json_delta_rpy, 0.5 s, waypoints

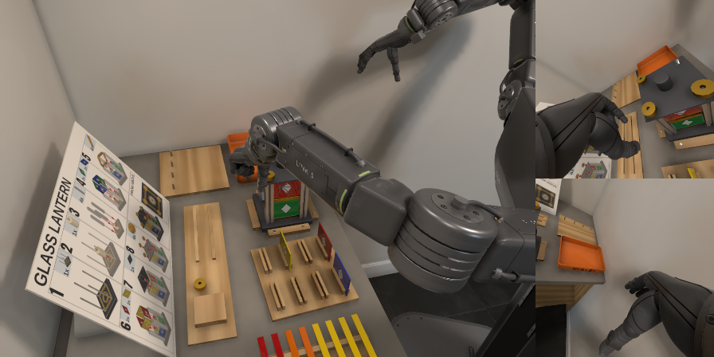R 400 -308 251, 0 0 -100, 95 -32 0, 81, tips 13 -10 103, 18 89 104, 3 90 105, -11 90 102, -24 88 86. L 626 92 174, 0 1 -100, -74 67 0, 21, tips 13 -16 104, 13 -62 105, 5 -37 62, -8 -33 55, -18 -33 50. Base. Camera 450 691 695, 19 -75 -64, -97 -23 -1

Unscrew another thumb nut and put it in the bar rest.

{"right": {"position": {"x": -0.3, "y": 0.1, "z": 0.1}, "rotation": {"roll": 0.1, "pitch": 0.0, "yaw": 0.0}}, "left": {"position": {"x": -21.1, "y": -44.7, "z": 9.5}, "rotation": {"roll": -0.3, "pitch": 0.2, "yaw": -8.9}, "thumb": {"thumb_x": -0.2, "thumb_y": 0.3, "thumb_z": 0.0}, "index": {"index_x": -0.2, "index_y": -0.1, "index_z": 0.0}, "middle": {"middle_x": 0.5, "middle_y": 0.0, "middle_z": -0.3}, "ring": {"ring_x": 0.0, "ring_y": -0.6, "ring_z": -0.6}, "little": {"little_x": 0.3, "little_y": 0.8, "little_z": -0.6}}, "base": {"forward": 0.1, "left": 0.1, "turn_left": 0.0}}
